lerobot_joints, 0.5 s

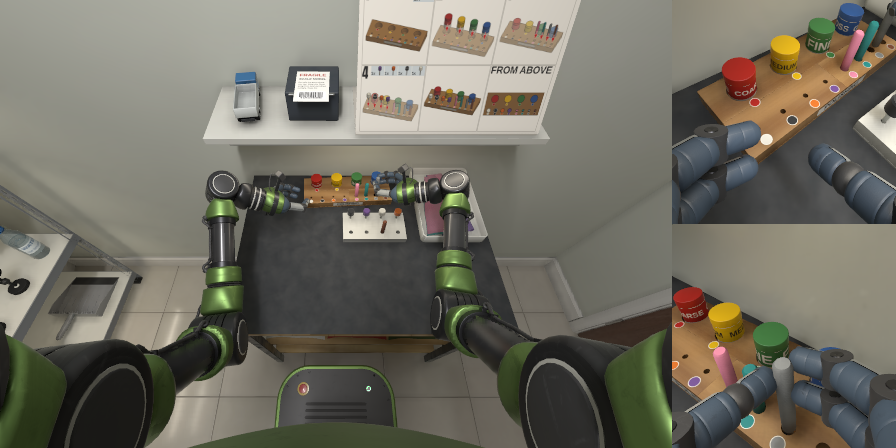R joints 11 21 76 69 -96 20, 701 -140 105, 70 56 -43, 64 -76 5, 7, tips 0 -12 145, 12 12 146, -12 11 147. L joints 7 14 94 64 -104 40, 628 109 116, 59 -53 -62, -67 -74 0, 29, tips 0 24 145, 12 -22 147, -12 -23 147. Torso joints 595. Base. Head 0 57. Camera 104 0 787, 54 0 -84, 0 -100 0
{"right_j1.pos": 11.0, "right_j2.pos": 21.3, "right_j3.pos": 75.9, "right_j4.pos": 69.2, "right_j5.pos": -95.6, "right_j6.pos": 20.2, "right_grip.pos": 5, "right_thumb_x.pos": 0.0, "right_thumb_y.pos": -12.4, "right_thumb_z.pos": 144.9, "right_index_x.pos": 11.5, "right_index_y.pos": 11.6, "right_index_z.pos": 146.2, "right_middle_x.pos": -11.5, "right_middle_y.pos": 10.9, "right_middle_z.pos": 146.7, "left_j1.pos": 7.2, "left_j2.pos": 14.3, "left_j3.pos": 94.2, "left_j4.pos": 64.5, "left_j5.pos": -103.6, "left_j6.pos": 40.4, "left_grip.pos": 23, "left_thumb_x.pos": 0.0, "left_thumb_y.pos": 23.6, "left_thumb_z.pos": 145.4, "left_index_x.pos": 11.5, "left_index_y.pos": -22.4, "left_index_z.pos": 146.7, "left_middle_x.pos": -11.5, "left_middle_y.pos": -22.9, "left_middle_z.pos": 146.7, "t1.pos": 594.5, "forward.pos": 0.0, "left.pos": 0.0, "turn_left.pos": 0.0, "pan.pos": 0.0, "tilt.pos": 57.3}

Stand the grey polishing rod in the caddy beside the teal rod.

{"right_j1.pos": 11.3, "right_j2.pos": 21.6, "right_j3.pos": 74.1, "right_j4.pos": 70.4, "right_j5.pos": -95.2, "right_j6.pos": 19.1, "right_grip.pos": 0, "right_thumb_x.pos": 0.0, "right_thumb_y.pos": -4.3, "right_thumb_z.pos": 141.7, "right_index_x.pos": 11.5, "right_index_y.pos": 5.8, "right_index_z.pos": 144.2, "right_middle_x.pos": -11.5, "right_middle_y.pos": 4.0, "right_middle_z.pos": 144.2, "left_j1.pos": 7.2, "left_j2.pos": 14.3, "left_j3.pos": 94.2, "left_j4.pos": 64.5, "left_j5.pos": -103.6, "left_j6.pos": 40.4, "left_grip.pos": 23, "left_thumb_x.pos": 0.0, "left_thumb_y.pos": 23.9, "left_thumb_z.pos": 145.5, "left_index_x.pos": 11.5, "left_index_y.pos": -22.7, "left_index_z.pos": 146.8, "left_middle_x.pos": -11.5, "left_middle_y.pos": -22.7, "left_middle_z.pos": 146.8, "t1.pos": 594.5, "forward.pos": -0.1, "left.pos": 0.1, "turn_left.pos": 0.0, "pan.pos": -0.1, "tilt.pos": 57.3}
